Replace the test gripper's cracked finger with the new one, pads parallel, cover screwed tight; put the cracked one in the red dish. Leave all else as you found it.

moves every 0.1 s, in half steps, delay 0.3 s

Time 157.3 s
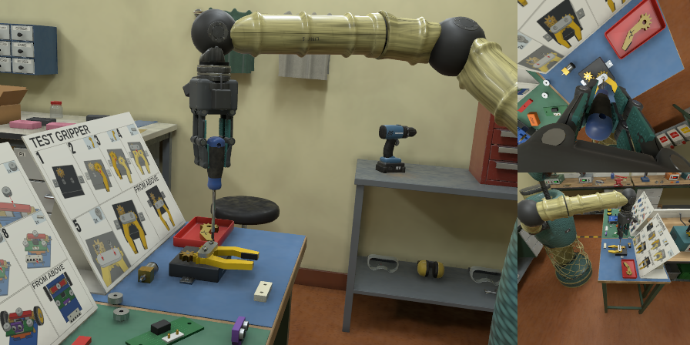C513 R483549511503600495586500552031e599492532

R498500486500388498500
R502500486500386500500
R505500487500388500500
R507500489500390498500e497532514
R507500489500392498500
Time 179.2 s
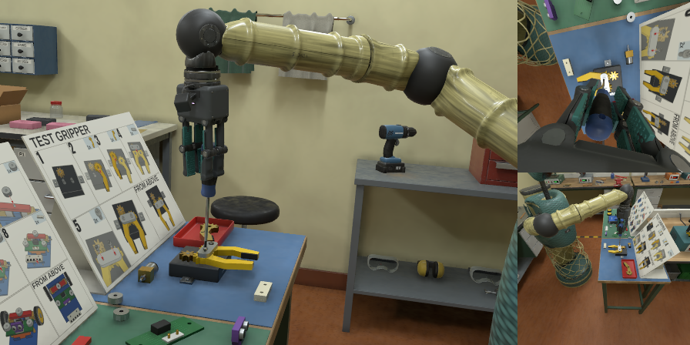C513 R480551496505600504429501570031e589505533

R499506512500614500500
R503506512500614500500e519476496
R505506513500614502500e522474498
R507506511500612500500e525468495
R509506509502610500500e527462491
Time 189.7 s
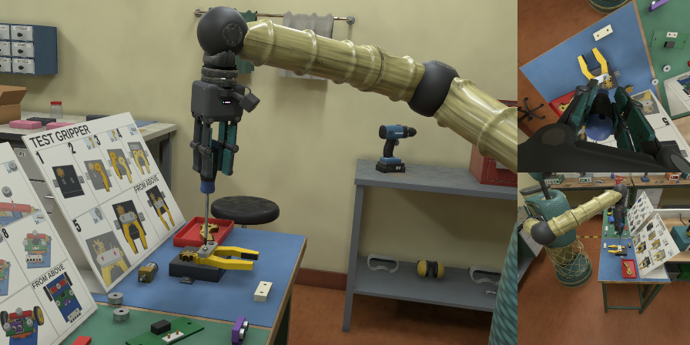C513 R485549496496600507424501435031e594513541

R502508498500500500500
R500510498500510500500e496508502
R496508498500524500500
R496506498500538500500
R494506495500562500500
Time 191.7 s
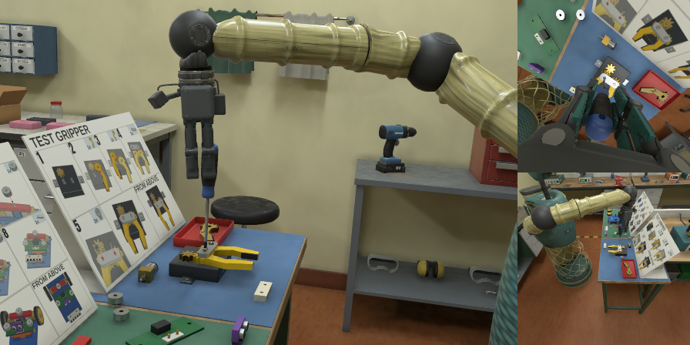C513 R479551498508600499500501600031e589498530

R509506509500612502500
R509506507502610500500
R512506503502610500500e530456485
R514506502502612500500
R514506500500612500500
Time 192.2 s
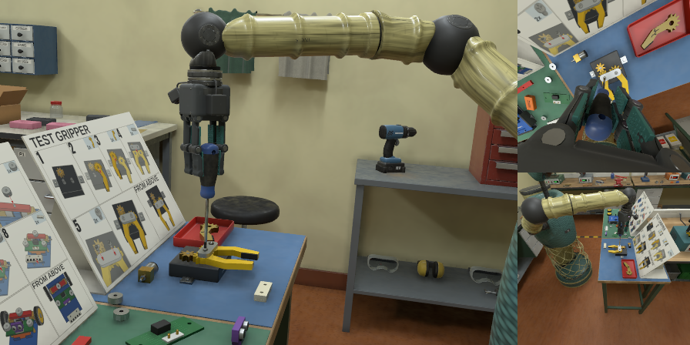C513 R480551502502600492586502550031e596489528

R512506499500600498500
R508506497502578498500
R506506497502550498500
R504504500502524498500
hold
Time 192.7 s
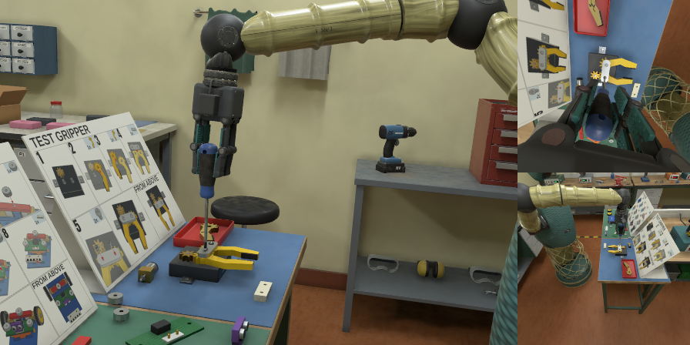C513 R484552502494600492589502454031e604476522

hold
hold
R502494502502492498500
R500486504500480498500
R496486504500458498500
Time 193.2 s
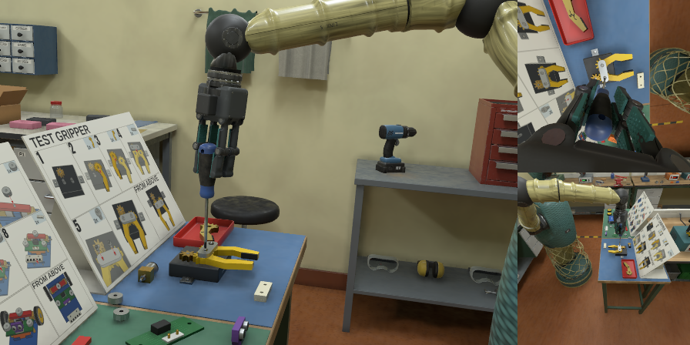C513 R485552501492600494576502435031e606472519

R492494503500438500500
R488500501500416500500
R486502500500400500500
R486500498500394500500
R487500495500394500500
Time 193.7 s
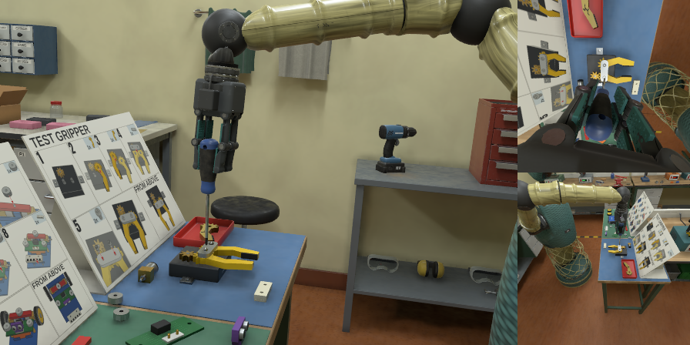C513 R484549502495600492592501460031e604476522

R487500491500392498500
R489500491500390498500
R491502489500388500500
R493500487500388500500
R496500483500386500500
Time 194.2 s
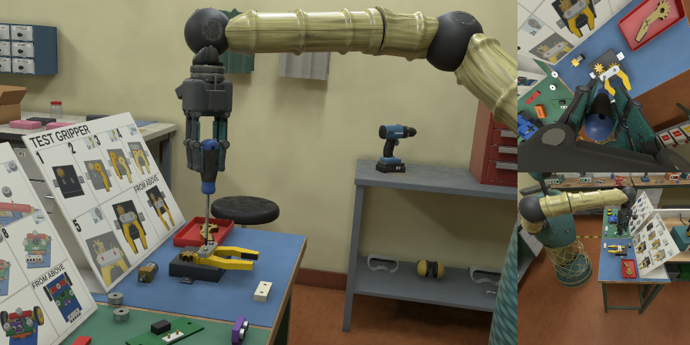C513 R481549502502600491589502545031e596490528

R498500484500386500500
R502500484500388500500
R505500487500388498500e491530511
R507500489500388498500
R509500491500388498500
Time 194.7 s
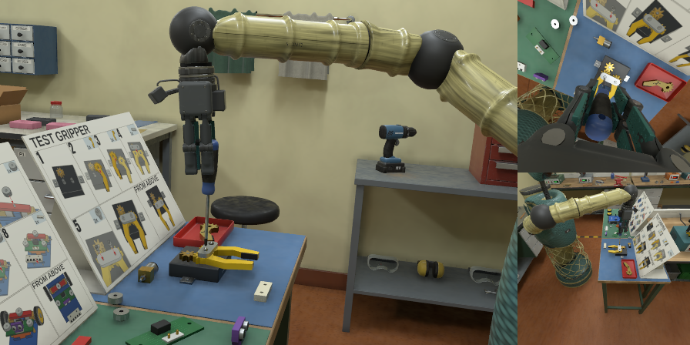C513 R479550498508600499494502600031e589498530

R513498493500388500500
R515498496500390500500
R512500497500392498500
R512500499500394498500e512532523
R512500503500394498500
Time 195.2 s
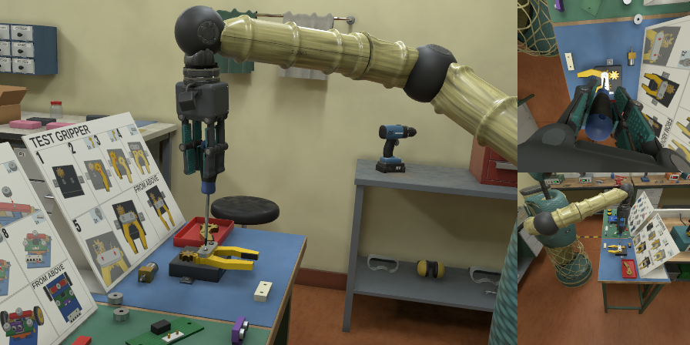C513 R481550496505600507410501544031e589505534

R511500507500400500500
R510500505500410500500
R506498505500430498500
R504502502500450498500
R502504502500470500500
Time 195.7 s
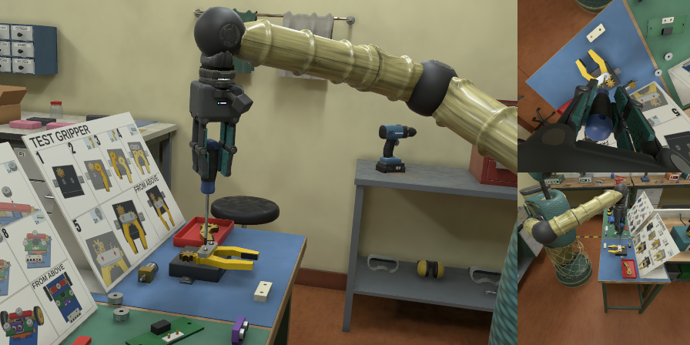C513 R484550496497600508414501449031e593513540

R502504502500486500500
R500508500500500500500
R498512498500510500500
R498510496500524500500e492504497
R496506498500538500500
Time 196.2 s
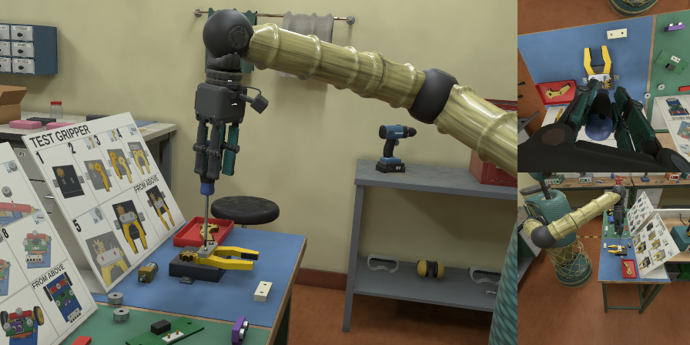C513 R485550497494600506443502418031e595517542

R494506495500562500500
R491506493500588500500
R489506493502602500500
R487506495502606500500
R486506498500608500500e480480478
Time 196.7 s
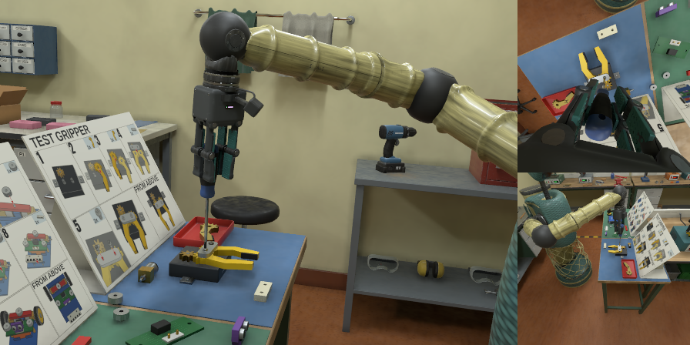C513 R485551496496600507421501439031e594515541

R486506500500610500500
R488506503500612500500
R489506505500612500500
R489506507500612500500
R491506509500612500500
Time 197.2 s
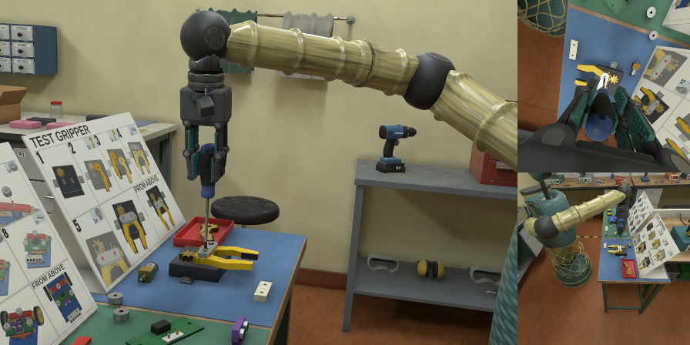C513 R481551495504600508405502532031e589508535

R493506509500612500500
R497506510500610500500
R499506512500610500500
R501506512500612500500e520480500
R505506513500612502500
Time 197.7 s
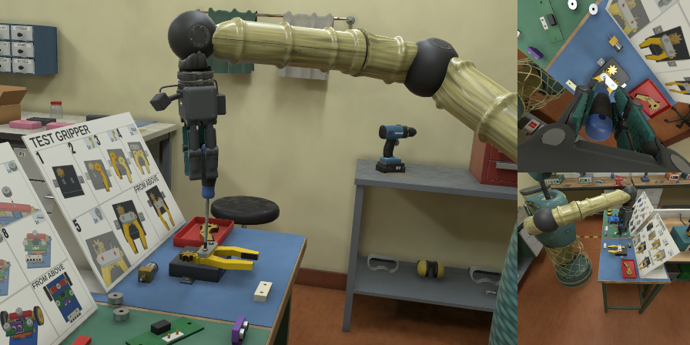C513 R479552498509600500480501598031e588501530

R507506511500612502500
R509506509500612500500
R510506505502612500500
R512506503502612500500
R514506502502612500500
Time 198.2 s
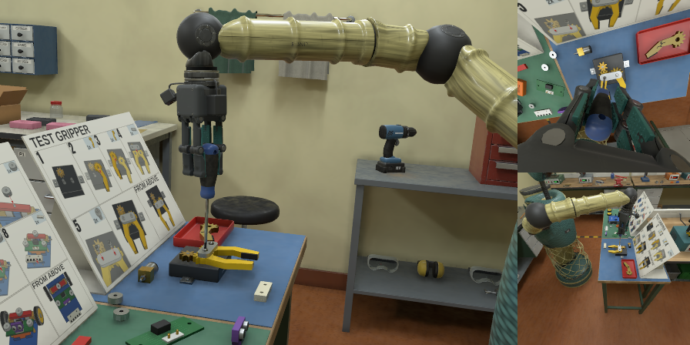C513 R480552501505600492574502567031e594494530

R514506500500610500500
R512506497502598498500
R508506497502578498500
R506506497502552498500
R504506500502524498500
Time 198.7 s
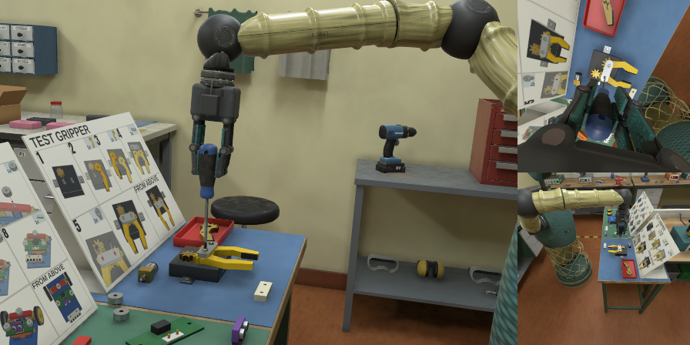C513 R483552502496599491598502480031e603481525

hold
hold
hold
R500494502502492498500
R500486502502480498500
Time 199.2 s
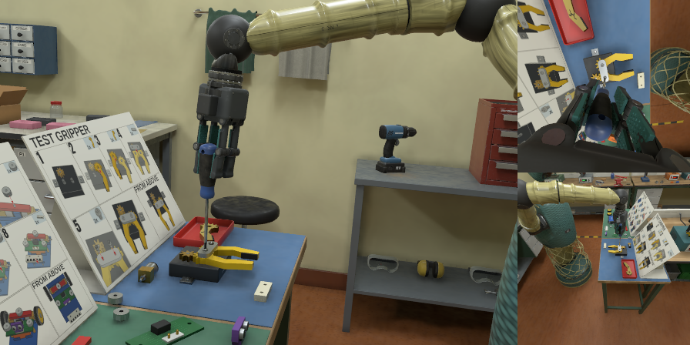C513 R485552502492599493576502435031e606474520

R496486502502460498500
R492494499500438500500
R488500503500416500500
R486502502500400498500
R486500498500394498500
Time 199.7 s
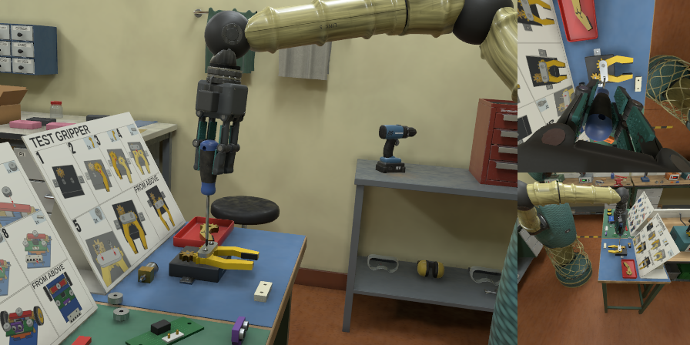C513 R485550502494600493585502448031e605476522

R487502495500392500500
R487502493500392500500
R489500491500394500500
R491500487500392500500e467542508
R493500487500388498500
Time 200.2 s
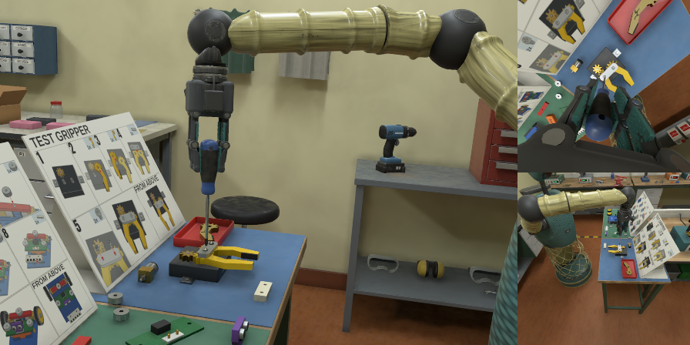C513 R481550502502600491593502536031e598489528

R495502487500388498500
R498500484500388500500
R502498484500388500500
R505498487500388500500
R507500489500388498500
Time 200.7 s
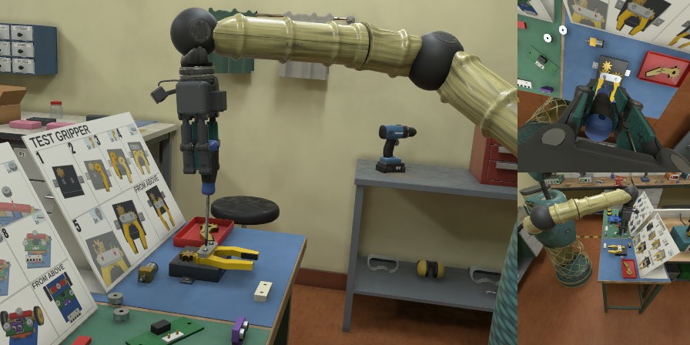C513 R479550500509600496528502596031e589499530

R509500491500388498500
R513500491500388500500e506528521
R513500495500390500500e512530523
R512500499500392498500e512528521
R512500499500392498500
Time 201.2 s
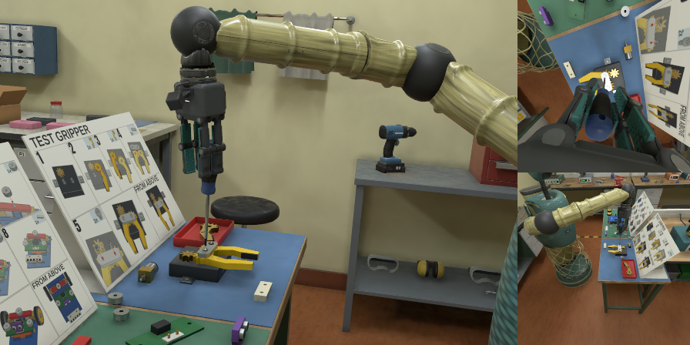C513 R480550496507600506423502563031e588505532

R512498503500392498500
R511500505500398500500
R510500505500410500500
R508500505500428500500
R504500504500448498500e507524513
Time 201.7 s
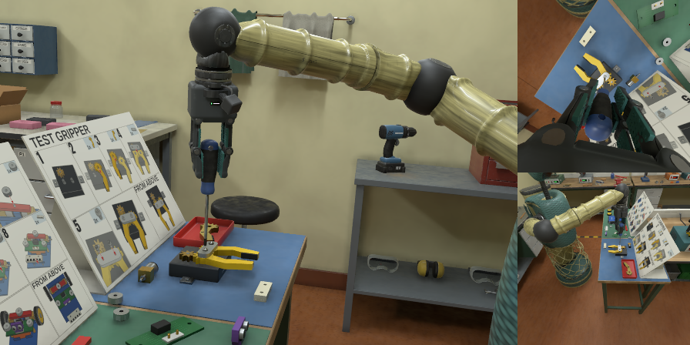C513 R483550495499600509403502476031e592512539

R502502502500470498500
R500506502500486500500
R500508500500498500500
R500510498500508500500
R498510496500522500500
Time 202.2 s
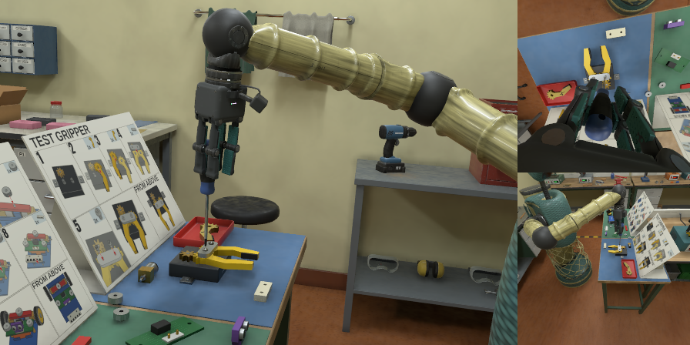C513 R485550497494600507441502419031e594518543

R498506496502536500500
R494506495500560500500
R490506495500586500500
R489506493500602500500
R487506495502606500500e479476476
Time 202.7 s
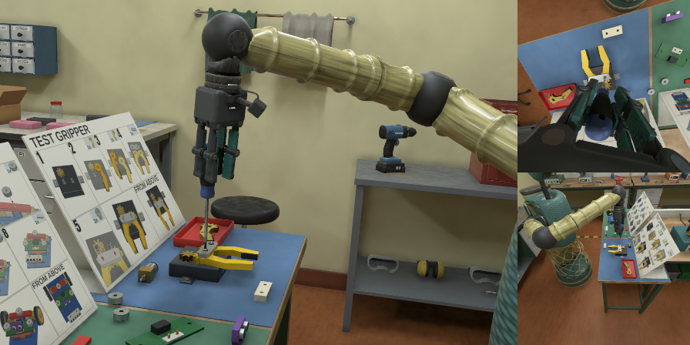C513 R485552496494600508431501428031e594517542

R486506497500608500500
R486506500500610500500
R488506503500610500500
R487506505500612500500
R489506507500612500500
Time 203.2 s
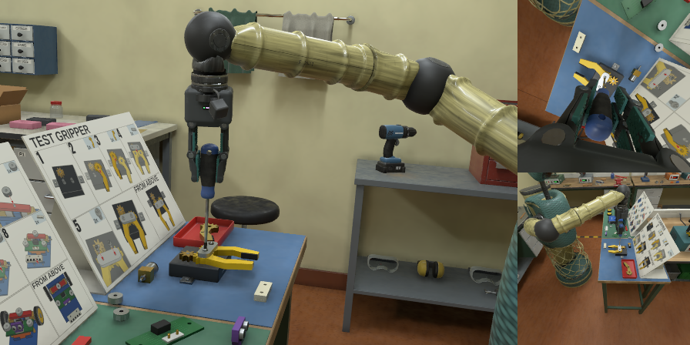C513 R482552495503600509401502510031e589510536

R491506509500612500500
R493506509500612502500e504486496
R497506512500612502500
R498506514500612502500
R501506512500612502500
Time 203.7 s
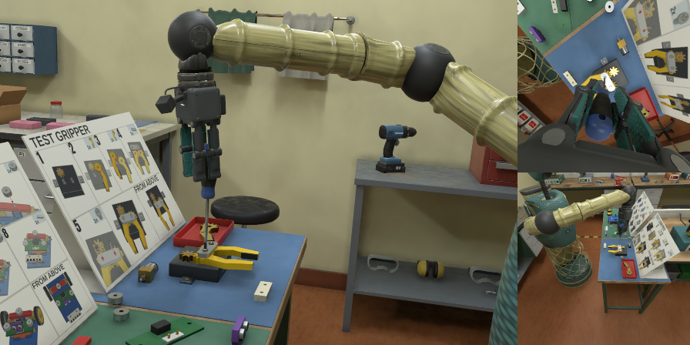C513 R479552497509600502458502591031e587504531

R503506510500612500500
R507506511500612500500
R509506509502610502500
R511506507502610500500
R511506505500612500500
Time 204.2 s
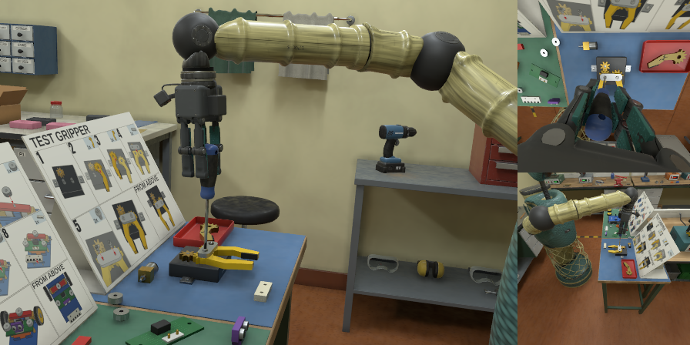C513 R479552501507600493557502582031e592498531

R512506501502612500500
R514506498502608500500
R512506497502600498500e525450473
R510506499500582498500
R506506499500556498500
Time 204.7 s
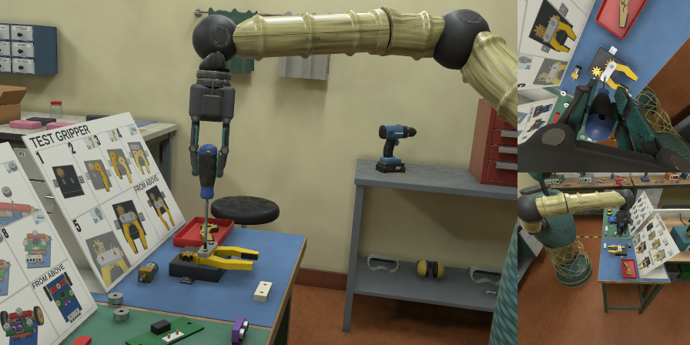C513 R482552502497599490600502493031e601486528

R504506500502528498500
hold
hold
R502496504502492498500
R502486504502480498500
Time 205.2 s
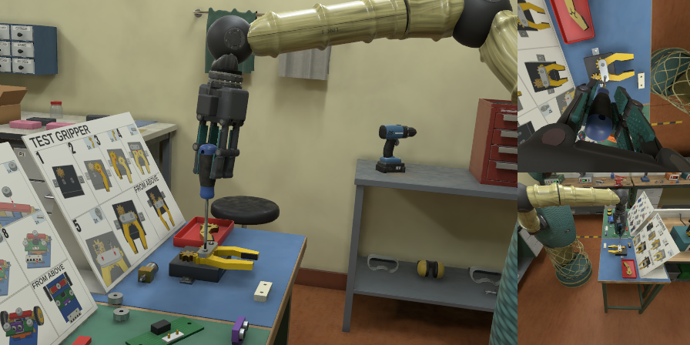C513 R485552501491599493576502435031e606476523

R496486504502460498500
R492494501500438498500
R488500501500414498500
R486502500500400500500
R486500498500394500500
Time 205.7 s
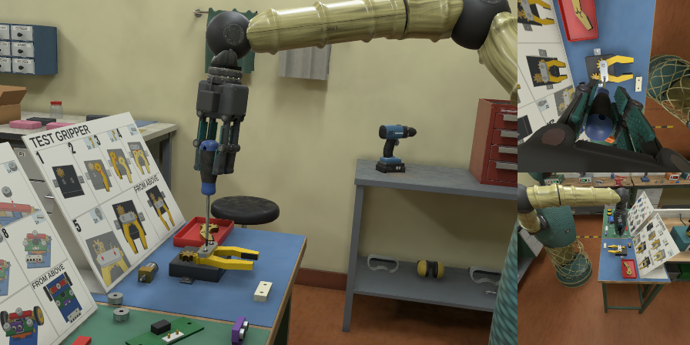C513 R485550502493599493585502448031e606478524

R487500495500392500500
R487500493500392498500
R489500491500394498500
R491500487500392500500
R493500487500390500500e469540505
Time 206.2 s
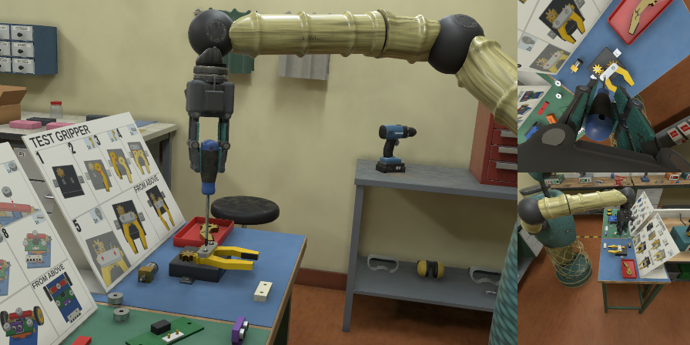C513 R481550502502599490593502536031e598491530

R496500485500388498500e472538503
R498502486500388498500e478528502
R502500484500388498500
R506498485500388500500
R507500487500386500500
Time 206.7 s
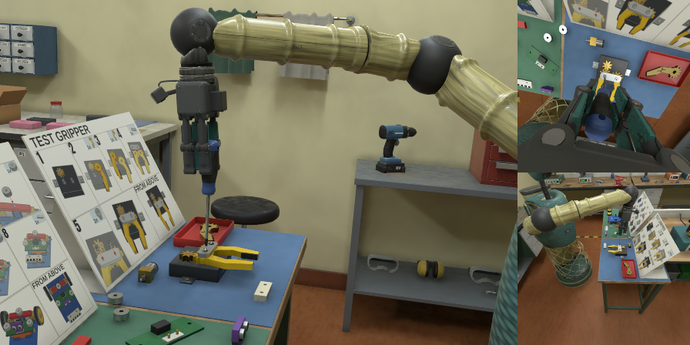C513 R479550500509600496528502596031e589501531

R509502491500388498500
R511500491500388498500
R513498495498390498500
R514498498498392498500e514530524
R512500501500392500500e517532526
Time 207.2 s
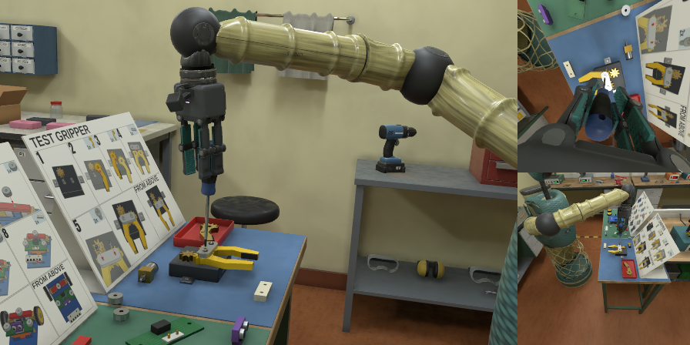C513 R480550496508599507423501563031e587506533

R512500503500394500500e520530524
R511498505500400498500e526504517
R510500505500410498500e529492513
R508500505500428500500e521500512
R504502504500448500500
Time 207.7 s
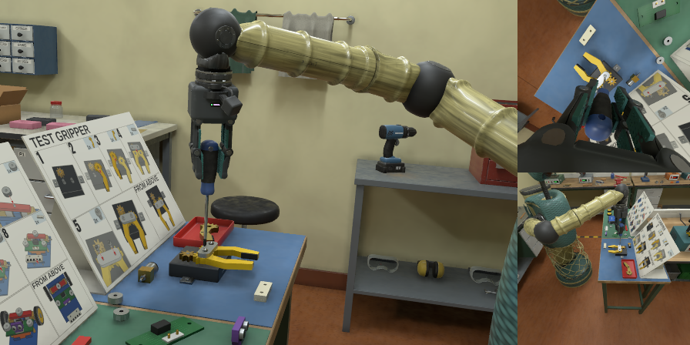C513 R484550496498599510406502467031e591514539

R502502504500468500500
R500504500500484500500
R500508498500498500500
R500512500500510500500
R498510498500522500500
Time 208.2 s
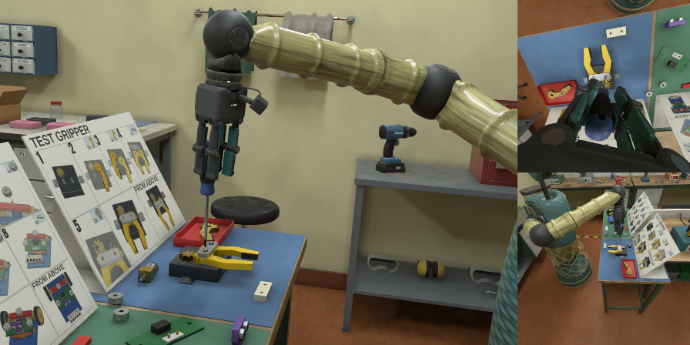C513 R485550497493599508440502420031e596514542

R496506496502536500500
R495506493502560500500
R491506493500586500500
R489506495500602500500
R487508495500606500500
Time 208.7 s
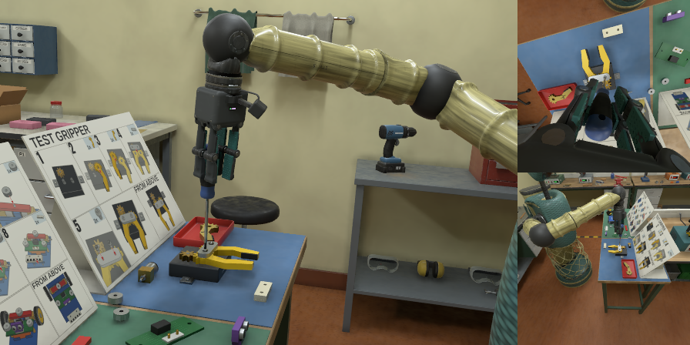C513 R485552497493599508434501425031e595514541

R486508497500608500500e479480476
R486508500500612500500e478484478
R486510502500614500500
R487510505500612500500
R489510507500612500500
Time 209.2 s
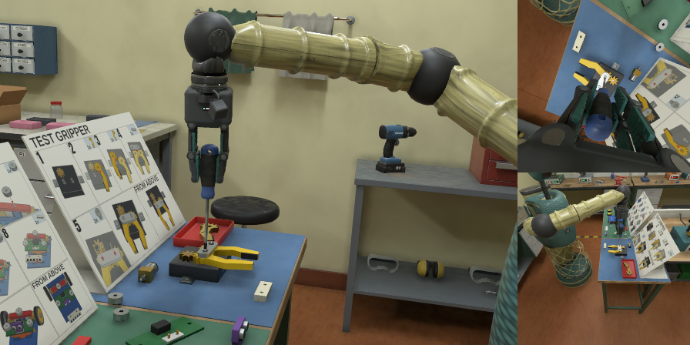C513 R482552495503599510401502510031e590506535

R491510511500614502500
R493512511500614502500
R497512512500614502500
R499512512500612500500
R501512512500612502500
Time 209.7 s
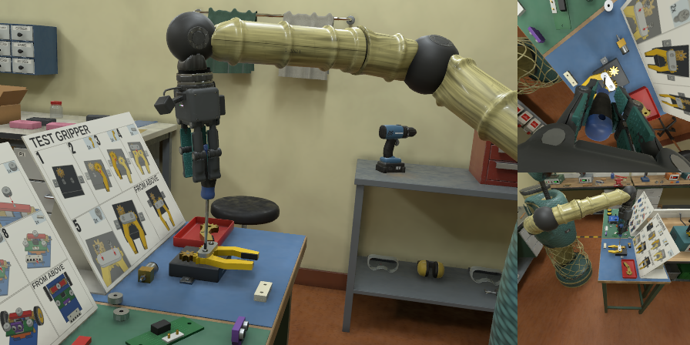C513 R479552497510599502460502591031e588500529

R503512512500608502500
R505512511500596500500e523490509
R505512507500582500500e521494510
R506512505500568500500
R504512502500554500500
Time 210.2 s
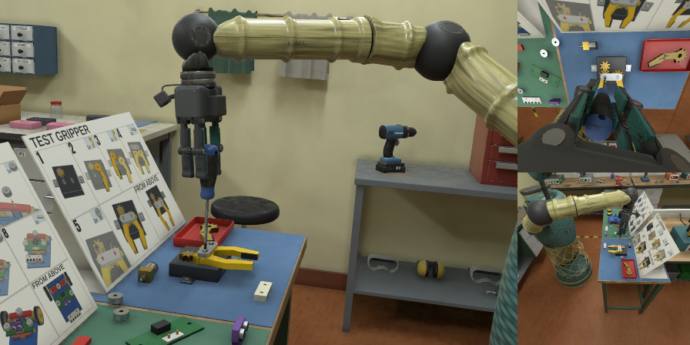C513 R479552501507599492557502582031e592493528

R502512502500540500500
R502512502500528500500
R500510500500518500500
R500510500500512500500
hold
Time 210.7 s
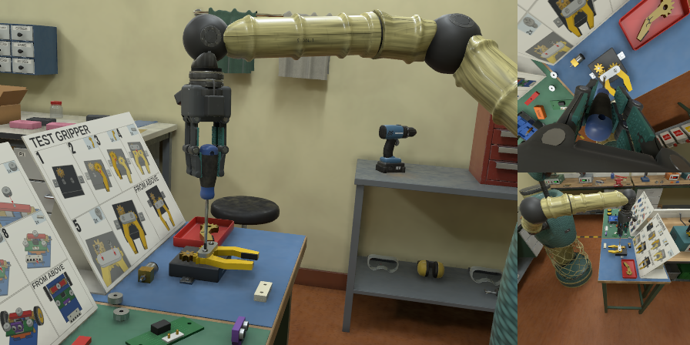C513 R481552502503599490591502542031e596489528

hold
R496508498500498500500
R495504493502488500500
R498490484508486505500
R503476472513486511500
